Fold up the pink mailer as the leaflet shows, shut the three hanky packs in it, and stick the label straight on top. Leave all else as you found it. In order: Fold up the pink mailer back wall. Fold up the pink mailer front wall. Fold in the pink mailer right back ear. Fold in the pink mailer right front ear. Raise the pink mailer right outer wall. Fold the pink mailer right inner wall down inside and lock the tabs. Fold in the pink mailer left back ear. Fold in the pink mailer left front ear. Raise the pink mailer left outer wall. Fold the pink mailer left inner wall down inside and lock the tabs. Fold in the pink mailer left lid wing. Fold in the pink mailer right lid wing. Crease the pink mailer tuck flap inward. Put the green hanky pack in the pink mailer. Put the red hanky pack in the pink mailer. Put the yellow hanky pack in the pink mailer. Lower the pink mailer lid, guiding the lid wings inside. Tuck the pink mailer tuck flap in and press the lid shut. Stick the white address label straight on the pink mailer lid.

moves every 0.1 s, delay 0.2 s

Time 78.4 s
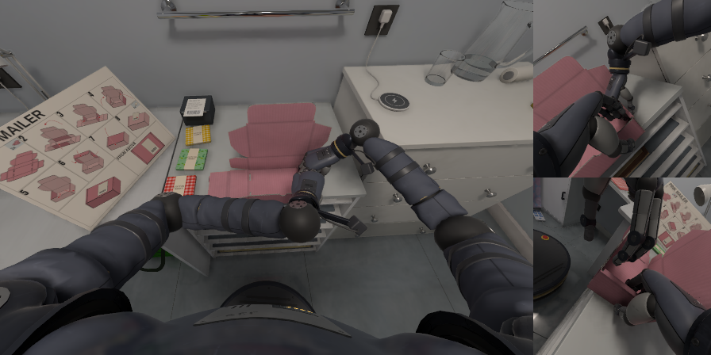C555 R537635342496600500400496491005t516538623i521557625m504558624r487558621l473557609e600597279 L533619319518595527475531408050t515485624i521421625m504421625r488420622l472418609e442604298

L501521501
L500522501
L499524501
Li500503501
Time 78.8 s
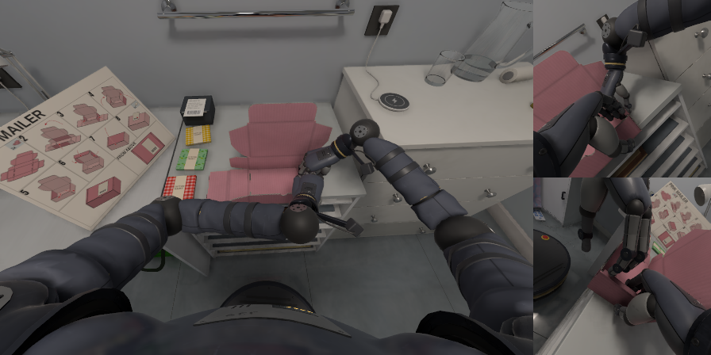C555 R538636342496600501400496491005t515537623i521557625m504558625r487558621l473557609e600597280 L534624320520594529476534409051t515485624i521418625m504421625r488420622l472418609e441606297

L498520504
Rt502509497 Li499508501
L497510506i499510501e501497504
L497490506i498512501e506491509
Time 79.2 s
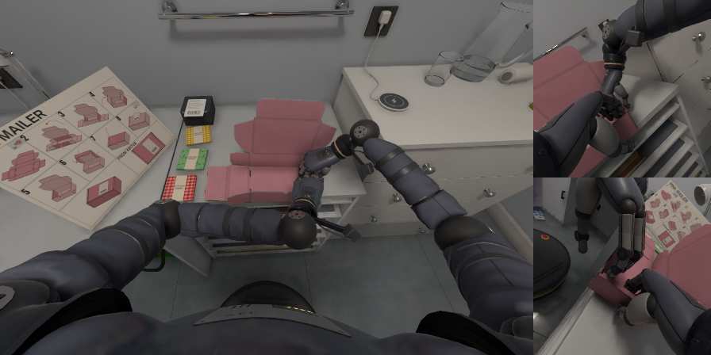C554 R538636343496600501400496491006t515537624i521557625m504558625r487558621l473556609e600597280 L534625319522592531476536410053t515485624i522414625m504421625r488420622l472418609e440607296

L499480505i498512500e509490510
L501484502i499504500
L500494500i500497500
Li501495500
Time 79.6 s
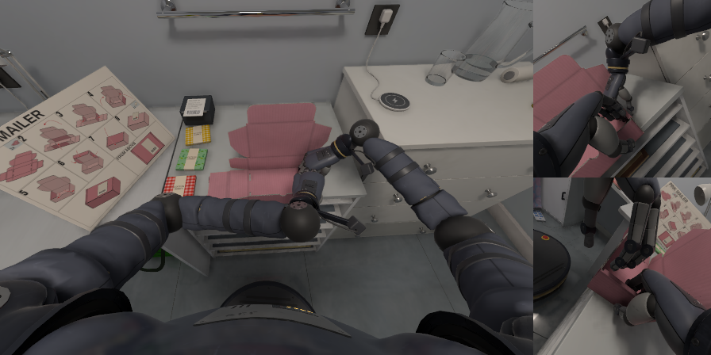C555 R537635342496600500400496491005t516538623i521558625m504558625r487558621l473557609e600597279 L533619320518594528476532408047t515486624i520426625m504421625r488420622l472418609e442604298

hold
hold
R501501499t501508498i499494498l499499500 L500500500i500499500
R501496498t502516494i499489496m500496498
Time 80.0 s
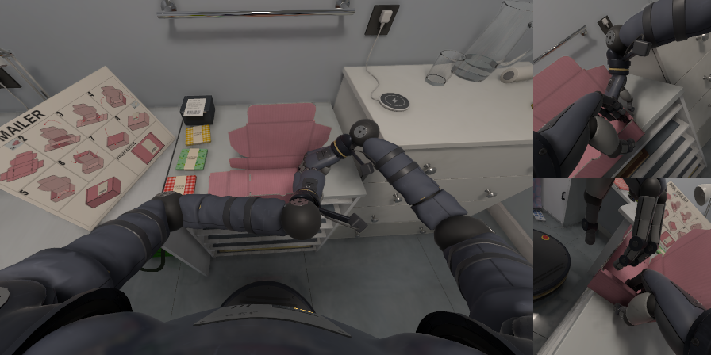C555 R537636342496600500400496491005t516538623i521558625m504558625r487558621l473557609e600597279 L533619320518595527475531408050t515486624i521421625m504421625r488420622l472418609e442604299

R500496493500498500500t504527488i499483493m500493497r501498500l499498499
R500498489500497500500t504530485i499481491m500492496l500497499
Ri499480491m501491496r501497499
R501501497t503529485i498479490
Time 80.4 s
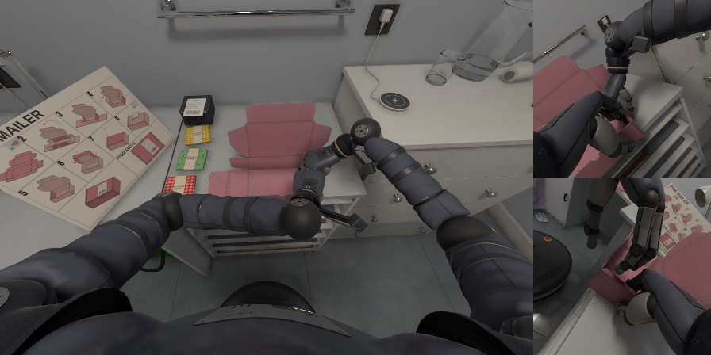C555 R537634339496600500401496489004t517539623i522558625m504557624r488557621l473556609e601597278 L533618319518595527475531408050t515486624i521421626m504421625r488420622l472418609e442603298

R500501499
Ri493479490l500498500
hold
hold
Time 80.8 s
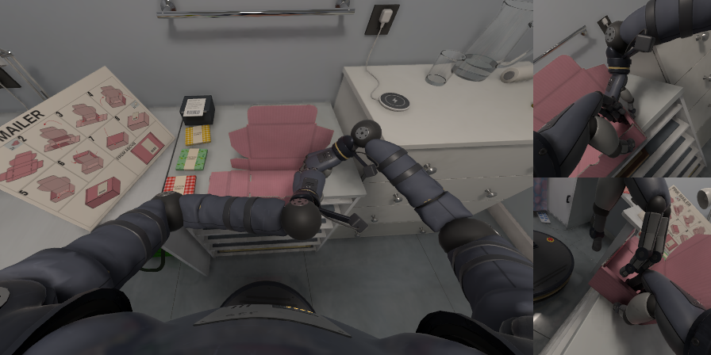C555 R537634338496600500401496488003t518539623i521558625m505557624r488556620l473554609e601597277 L533618319518595527475531408050t515486624i521421626m504421625r488420622l472418609e442604298

hold
R500499499
hold
hold
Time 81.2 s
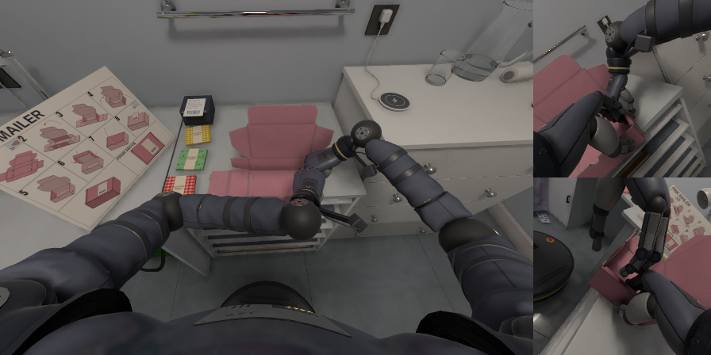C555 R537634338496600500401496488003t518539623i523558625m505557624r488556620l473554609e601597277 L533618319518595527475531408050t515486624i521421626m504421625r488420622l472418609e442604298

hold
R500500501500496500500t501529485r499500500
R500500503500493500500
hold
hold
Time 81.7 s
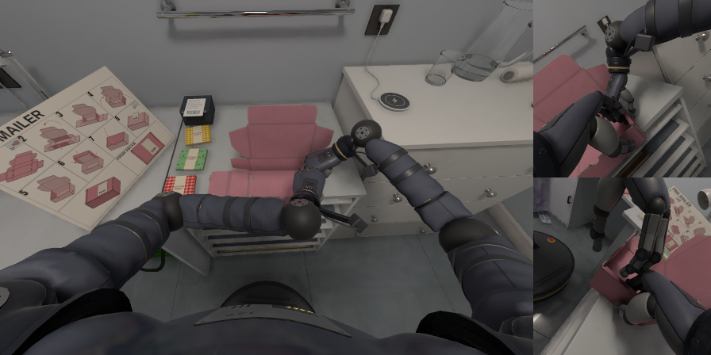C555 R537634338496600499401496485003t518539623i523558625m505557624r488556620l473554609e600597279 L533618319518595527475531408050t515486624i521421626m504421625r488420622l472418609e442604298

Rt500529485r501499500l501499499
hold
Rt500522490i498483493m500494497l501499500 L497500500
Rt500508497i499494498m500498499r499500500l500500501 L482497502499499500500
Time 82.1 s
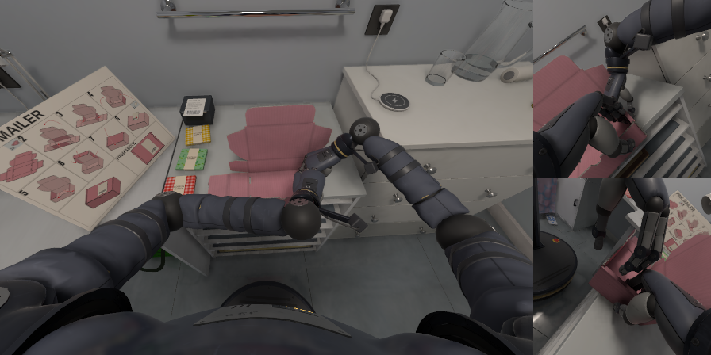C555 R537634339496600499402496482003t518539623i523558625m505557624r488556620l473554609e600596279 L533619319518595527475531408050t515486624i521421626m504421625r488420622l472418609e442604298

R500497500t500499500i500501500m500501500r499501500l500501500 L466495505498499501500
R500485500t500498500i500502500m500502500r499503500l500502500 L458494506498498502500e462494500
R500471500t500497500i500503500m500503500r500504500l499505500 L457494506498498502500e461491499
R500462500t500497500i500504500m500504500r500505500l500505500 L458493507498498501500e460491497
